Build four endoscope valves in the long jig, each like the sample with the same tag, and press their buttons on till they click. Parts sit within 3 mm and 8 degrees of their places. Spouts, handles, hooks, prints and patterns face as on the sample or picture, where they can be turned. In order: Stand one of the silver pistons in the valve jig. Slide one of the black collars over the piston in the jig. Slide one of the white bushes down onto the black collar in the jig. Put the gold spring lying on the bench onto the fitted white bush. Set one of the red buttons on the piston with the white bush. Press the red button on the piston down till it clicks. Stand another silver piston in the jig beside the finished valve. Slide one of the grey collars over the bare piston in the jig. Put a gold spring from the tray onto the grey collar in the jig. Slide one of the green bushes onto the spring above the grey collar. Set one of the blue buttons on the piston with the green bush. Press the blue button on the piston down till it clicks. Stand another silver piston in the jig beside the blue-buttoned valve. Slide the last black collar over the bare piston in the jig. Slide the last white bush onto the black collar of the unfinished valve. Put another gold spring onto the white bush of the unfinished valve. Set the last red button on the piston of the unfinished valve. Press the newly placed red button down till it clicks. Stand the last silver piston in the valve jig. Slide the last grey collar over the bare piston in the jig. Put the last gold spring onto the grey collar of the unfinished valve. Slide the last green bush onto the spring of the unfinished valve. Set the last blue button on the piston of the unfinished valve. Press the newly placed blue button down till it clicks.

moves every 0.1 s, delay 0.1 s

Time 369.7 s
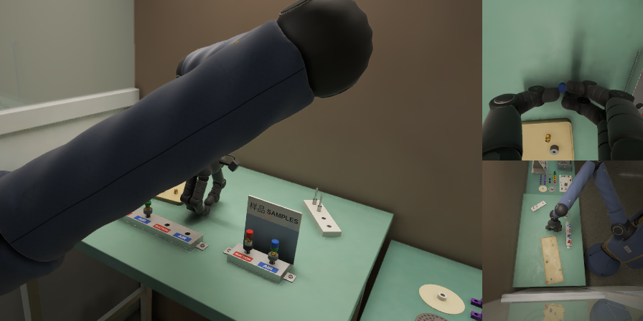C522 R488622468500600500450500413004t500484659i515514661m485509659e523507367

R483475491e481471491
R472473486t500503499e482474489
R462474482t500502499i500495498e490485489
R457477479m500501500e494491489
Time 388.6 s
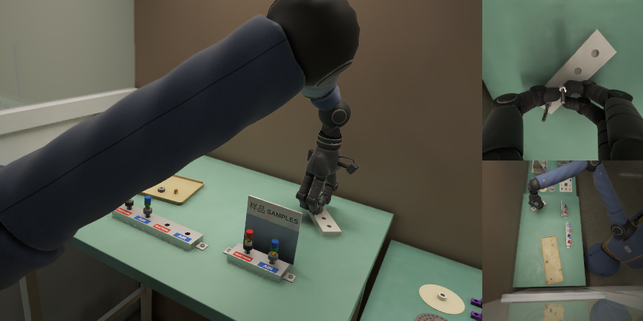C522 R562620476500600500432500427003t500485659i515513661m485509660e521506374

Rt500504498m500499499
Rt500503498m500499499
Ri500496498
Rt500503498
Rm500499500
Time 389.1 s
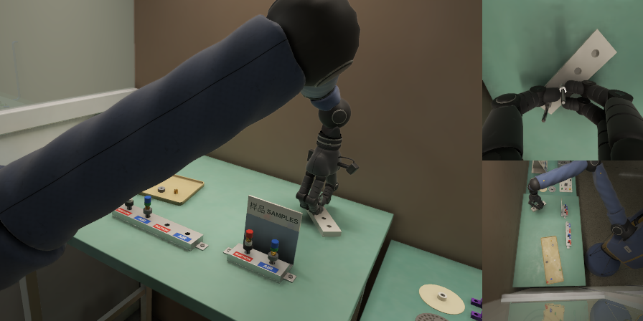C522 R562621476500600500432500427001t500486658i515513660m485508659e521506374

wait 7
R499490499
R499481499
R497470498
R492465496
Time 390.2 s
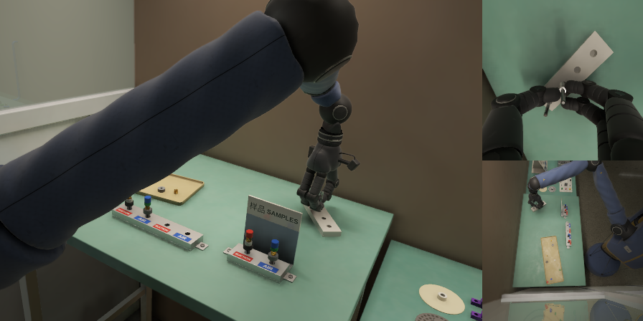C522 R562615476500600500432500427001t500486658i515513660m485508659e518502373

R475472491500498500500
R457484486500497500500
R449491484500497500500
R447494483500497501500
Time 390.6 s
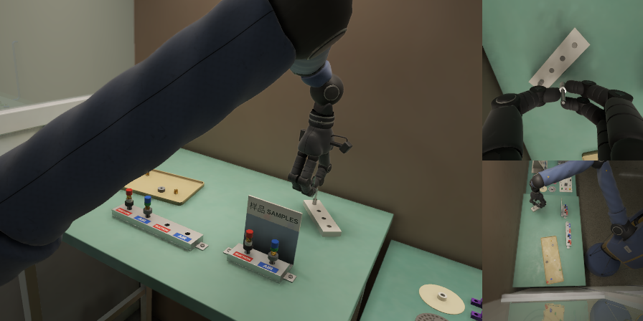C522 R549606471501600500434501425001t500486658i515513660m485508659e515496364

R447496484500496501500
R448496484500496501500
R447497484500497501500
R447497483500497501500
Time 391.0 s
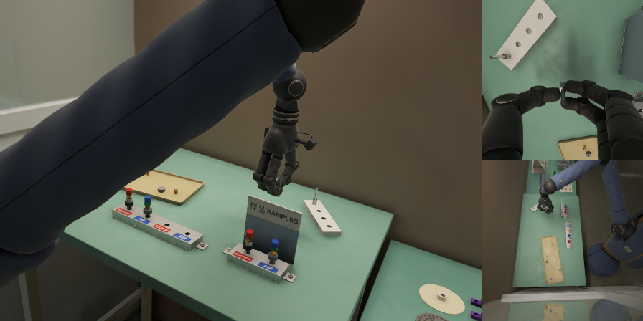C522 R526604464501600501438501421001t500486658i515513660m485508659e515494353

R447497483499496501500
R447498484499496501500
R446499484500496501500
R447499483500497502500
